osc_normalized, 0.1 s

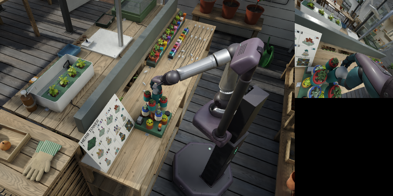R 381 282 354, 3 -2 -100, 100 -9 3, 33, tips 15 21 124, 24 69 125, 7 70 125, -11 43 56, -22 42 51. Base. Camera -344 1018 1461, 48 -44 -75, -65 -76 3

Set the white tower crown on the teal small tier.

[0.000, 0.000, 0.000, 0.000, 0.000, 0.000, 0.60, 0.003, -0.026, 0.009, 0.002, 0.011, 0.007, -0.005, 0.011, 0.004, 0.000, 0.000, 0.000, 0.000, 0.000, 0.000, 0.000, 0.000, 0.000]
